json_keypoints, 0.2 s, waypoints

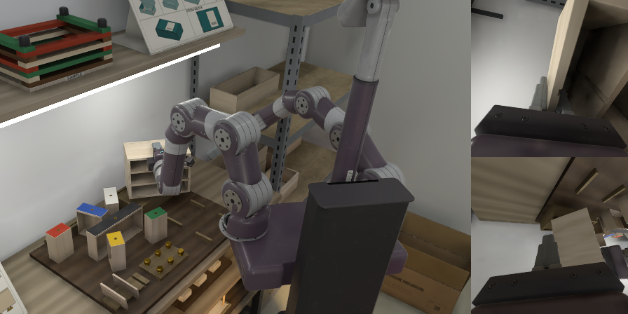R 569 179 173, 17 71 -68, -97 24 0, 0. L 527 383 231, 100 10 0, 0 0 -100, 13. Base. Camera -866 490 1042, 83 -23 -51, -22 -97 8
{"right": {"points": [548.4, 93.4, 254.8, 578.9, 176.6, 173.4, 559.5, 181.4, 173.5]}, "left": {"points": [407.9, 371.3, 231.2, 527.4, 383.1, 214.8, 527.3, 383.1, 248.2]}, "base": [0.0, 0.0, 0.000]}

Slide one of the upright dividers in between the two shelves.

{"right": {"points": [548.1, 93.4, 254.9, 578.8, 176.7, 173.5, 559.0, 181.5, 173.5]}, "left": {"points": [413.6, 364.3, 232.4, 531.2, 388.6, 223.0, 531.1, 388.6, 243.0]}, "base": [-0.1, 0.2, 0.001]}
